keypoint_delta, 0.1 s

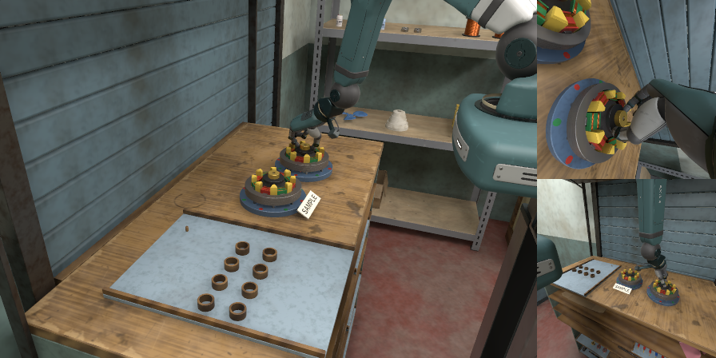R 123 488 1176, 16 89 43, -94 0 34, 22, tips 14 21 124, 15 73 125, 7 43 74. Base. Camera 571, 1 46 89, 100 -3 0

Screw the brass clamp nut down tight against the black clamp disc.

R500499500495500502504500499t501503500i500496500m500500500 B500500500
